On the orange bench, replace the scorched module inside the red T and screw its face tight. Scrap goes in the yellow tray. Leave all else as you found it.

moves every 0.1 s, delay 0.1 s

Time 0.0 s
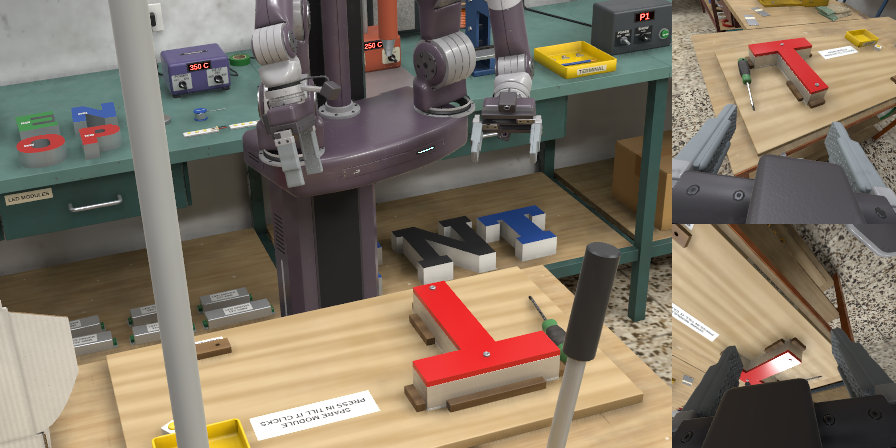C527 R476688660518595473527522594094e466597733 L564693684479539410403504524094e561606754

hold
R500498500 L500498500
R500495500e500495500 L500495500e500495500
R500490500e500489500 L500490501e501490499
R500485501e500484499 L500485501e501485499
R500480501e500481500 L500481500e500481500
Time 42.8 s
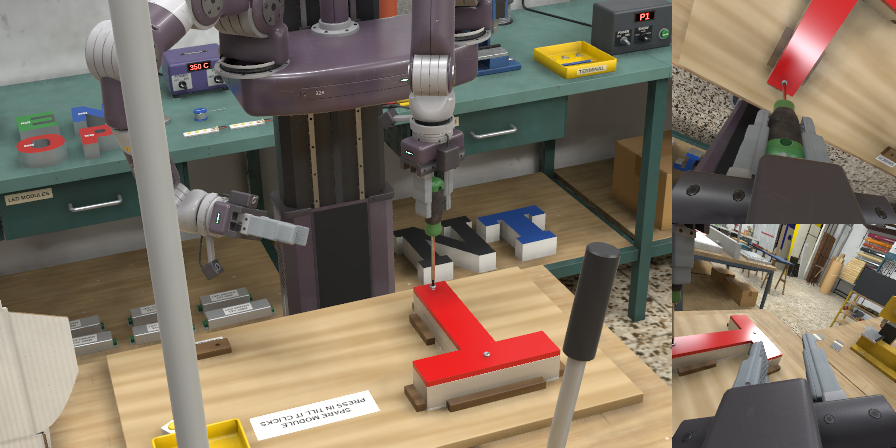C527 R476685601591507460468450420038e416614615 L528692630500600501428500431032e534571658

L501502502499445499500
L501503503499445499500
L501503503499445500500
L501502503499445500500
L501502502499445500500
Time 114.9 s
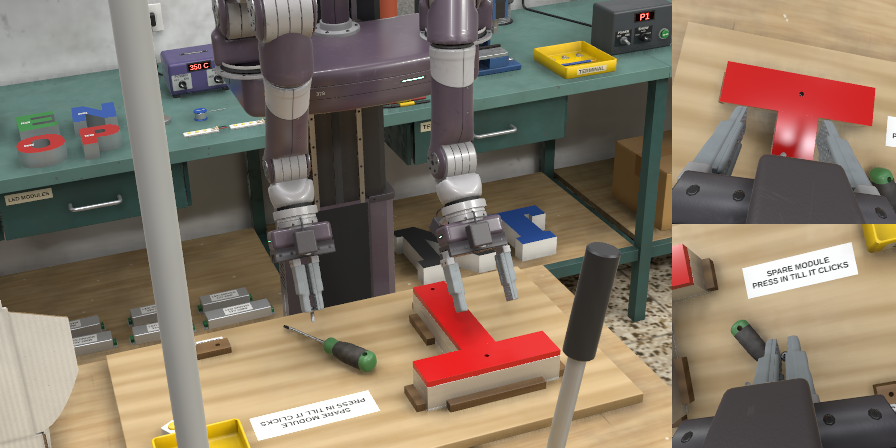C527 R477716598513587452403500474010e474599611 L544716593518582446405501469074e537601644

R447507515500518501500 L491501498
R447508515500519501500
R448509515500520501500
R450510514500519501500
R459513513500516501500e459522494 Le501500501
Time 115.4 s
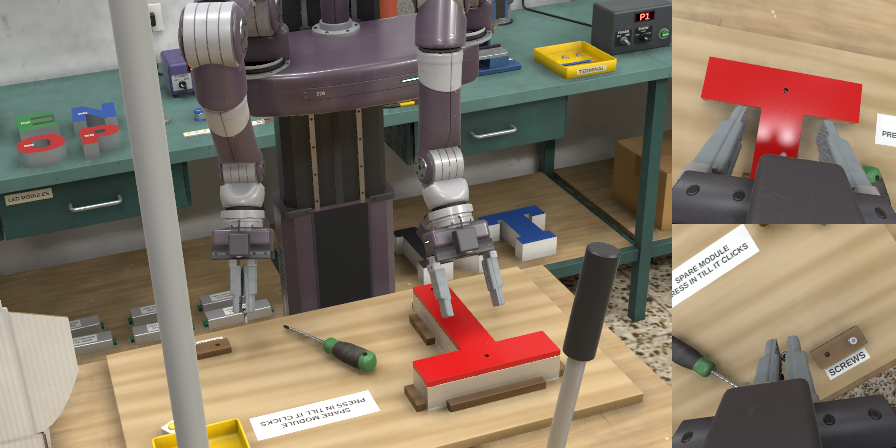C527 R448721605496587450400500509010e450607608 L540717592518582446405500469074e533602643

R469515509500513501500
R482514506500508501500
R493510503
R499504502500501500500
hold
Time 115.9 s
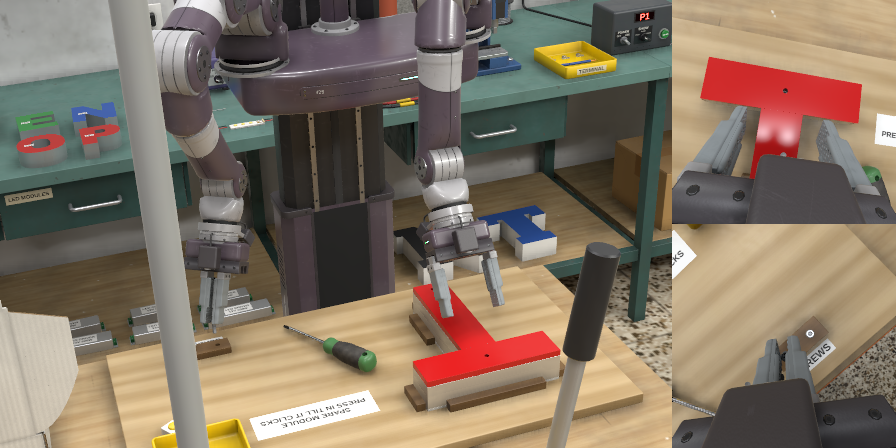C527 R436728608488587452403500524010e435616608 L540717592518582446405500469074e533603644

hold
hold
hold
hold
R502499502
hold
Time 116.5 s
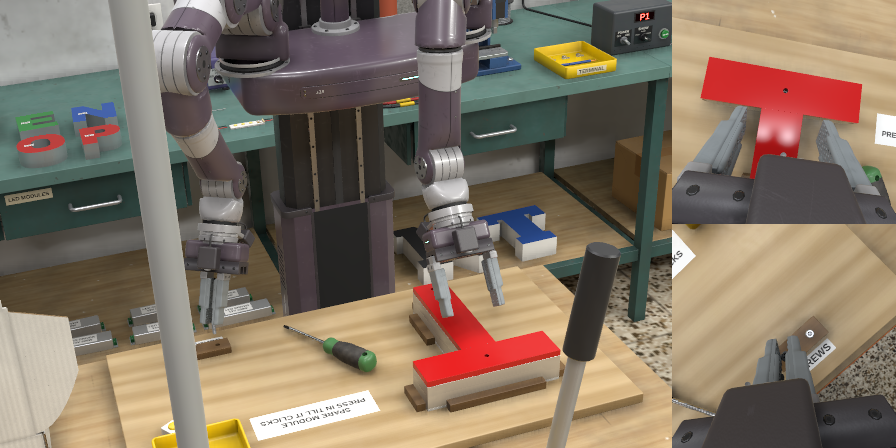C527 R436728608488587452403500525010e435616608 L540717592518582446405500469074e533603644

R502499502
hold
hold
hold
R500502501 L500504501
R501505501 L500509501
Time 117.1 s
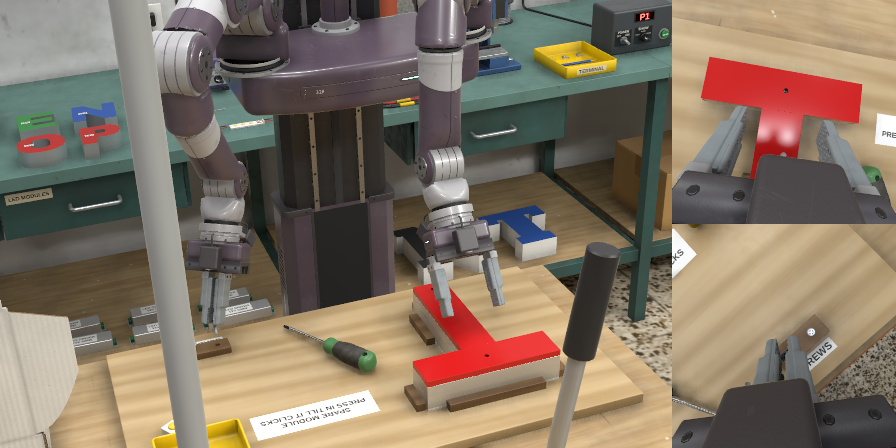C527 R437728609488587452403500525010e436616608 L540716592518582446405500469074e533603644

R501507501499500500500 L500515501499499500500
R500508500 L500520502
R500508501 L500520502
R501508501 L500517501
R501507501 L501512501
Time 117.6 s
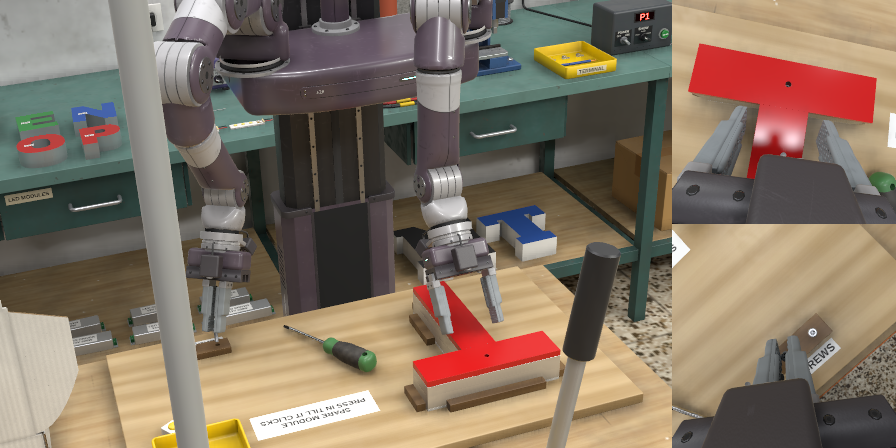C527 R436732608488586451403500525010e435620608 L540725592518582445405500468074e533611643

R500506501 L501507502500500500460
R500508502 L500503501500500500460
R500510501 L500501501500500500460
L500501501500500500490
R500507498 L500501500500500501490
